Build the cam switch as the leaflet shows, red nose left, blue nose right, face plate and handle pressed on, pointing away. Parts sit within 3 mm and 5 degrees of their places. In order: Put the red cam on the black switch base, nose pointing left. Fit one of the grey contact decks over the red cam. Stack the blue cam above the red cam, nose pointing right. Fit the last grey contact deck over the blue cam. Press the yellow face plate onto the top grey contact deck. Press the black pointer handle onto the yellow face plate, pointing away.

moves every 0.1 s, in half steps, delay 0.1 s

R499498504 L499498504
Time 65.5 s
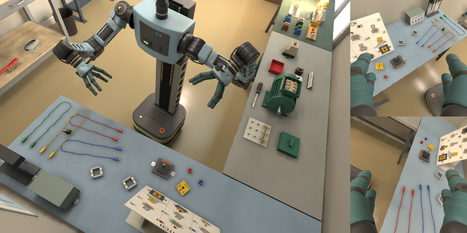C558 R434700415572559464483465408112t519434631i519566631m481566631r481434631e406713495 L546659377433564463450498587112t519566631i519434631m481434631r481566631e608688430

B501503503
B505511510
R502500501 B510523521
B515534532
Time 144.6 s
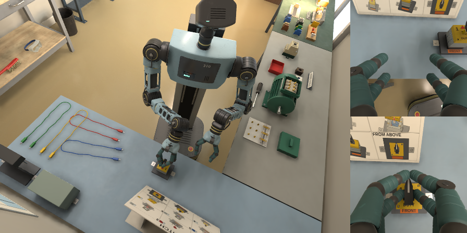C558 R512748332468570436411500545000t519496631i519509631m481513631r481487631e494739428 L564744343469574440411500545064t519540631i519460631m481460631r481539631e630740422

R500512504487500506500
R499512504
R499512502
R499512502
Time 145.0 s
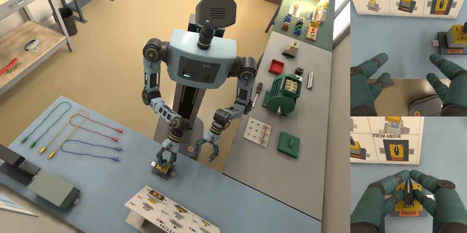C558 R512750333466566433411500545000t519496631i519509631m481513631r481487631e493740431 L564744343469574440411500545064t519540631i519460631m481460631r481539631e630740422

R499510502
R499508502
R499506502
R499506502
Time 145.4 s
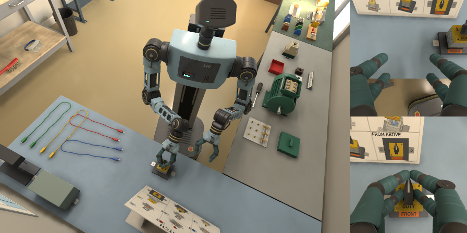C558 R512751333466566433411500545000t519496631i519509631m481513631r481487631e493740431 L564744343469574440411500545064t519540631i519460631m481460631r481539631e630740422

hold
hold
hold
hold
R501506503
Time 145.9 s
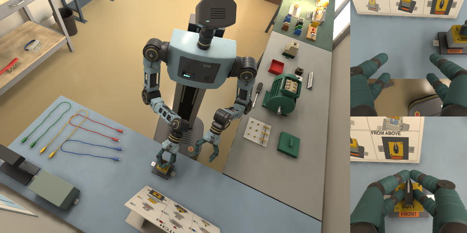C558 R512752333466566433411500545000t519496631i519509631m481513631r481487631e493740431 L564744343469574440411500545064t519540631i519460631m481460631r481539631e630740422

R501516503
R501522503
R499528502
R499528502500500500500
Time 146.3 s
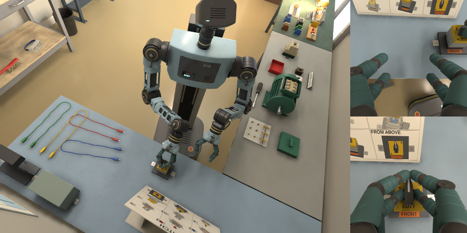C558 R512753333466565432411500545000t519496631i519509631m481514631r481487630e493740432 L564744344469574440411500545064t519540631i519460631m481460631r481539631e630740422

R497530501
hold
hold
R498522499
